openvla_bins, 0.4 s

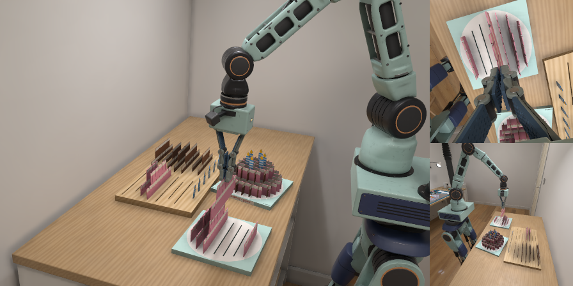R 29 76 1064, -8 92 38, -93 -20 30, 1. Base. Camera 669, 6 -92 -37

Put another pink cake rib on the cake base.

134 135 124 127 128 128 0 128 128 128
